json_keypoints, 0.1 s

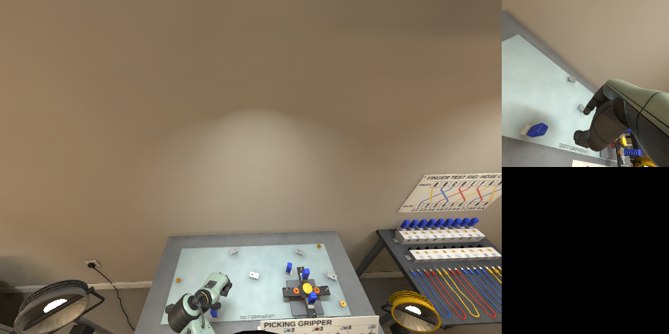R 389 147 203, -3 -25 -97, 99 -16 1, 24, tips 20 27 148, 20 86 150, 8 52 89, -13 48 80. Base. Camera 117 6 1070, 80 5 -60, 7 -100 0
{"arm": {"points": [392.2, 176.4, 319.2, 367.1, 150.3, 202.7, 410.1, 143.2, 203.2], "thumb": [19.7, 26.5, 148.3], "index": [19.7, 86.2, 149.9], "middle": [7.8, 52.3, 89.1], "ring": [-13.4, 48.3, 79.9]}, "base": [0.0, 0.0, 0.000]}

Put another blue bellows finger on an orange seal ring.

{"arm": {"points": [375.0, 209.9, 286.0, 351.1, 181.0, 170.0, 393.9, 178.5, 169.8], "thumb": [19.5, 26.6, 148.3], "index": [19.5, 85.4, 149.8], "middle": [7.4, 52.0, 89.0], "ring": [-13.4, 48.2, 79.3]}, "base": [0.1, 0.0, 0.000]}
